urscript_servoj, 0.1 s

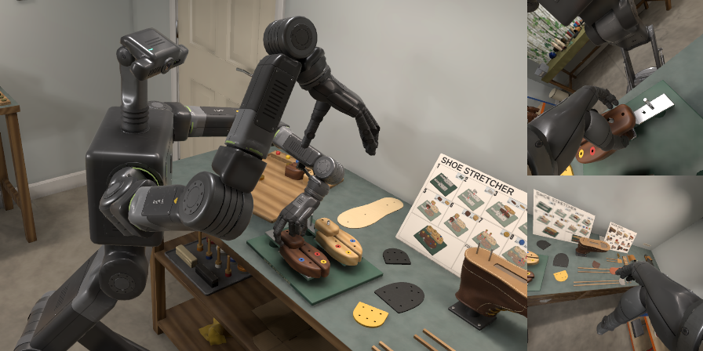R joints 129 48 -64 82 -94 115 -147, 423 -307 578, 0 0 -100, 100 0 0, 96, tips 15 -12 123, 21 106 124, 4 106 125, -13 107 122, -28 104 102. L joints 82 30 -91 82 118 -88 -100, 413 102 90, 1 0 -100, 86 52 1, 64, tips 14 -7 124, 24 -86 126, 7 -86 125, -10 -42 59, -21 -40 54. Torso joints 302. Base. Camera 212 -1266 1022, 7 88 -47, 100 -5 6
servoj([2.2434, 0.8367, -1.1201, 1.4336, -1.6409, 2.0122, -2.5628]) # right
rq_move(0) # right
set_thumb([0.015, -0.012, 0.123]) # right
set_index([0.021, 0.106, 0.124]) # right
set_middle([0.004, 0.106, 0.125]) # right
set_ring([-0.013, 0.107, 0.122]) # right
set_little([-0.028, 0.104, 0.102]) # right
servoj([1.4244, 0.5207, -1.5899, 1.4239, 2.0653, -1.5303, -1.7407]) # left
rq_move(84) # left
set_thumb([0.014, -0.007, 0.124]) # left
set_index([0.024, -0.086, 0.126]) # left
set_middle([0.007, -0.086, 0.125]) # left
set_ring([-0.010, -0.042, 0.059]) # left
set_little([-0.021, -0.040, 0.054]) # left
set_torso([0.302])
set_base([0.000, 0.000, 0.0000])

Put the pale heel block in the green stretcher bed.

servoj([1.4295, 0.5220, -1.5868, 1.4284, 2.0687, -1.5339, -1.7353]) # left
rq_move(83) # left
set_index([0.024, -0.086, 0.125]) # left
set_middle([0.007, -0.087, 0.125]) # left
set_ring([-0.010, -0.041, 0.063]) # left
set_little([-0.021, -0.039, 0.058]) # left
set_base([0.000, 0.000, -0.0003])
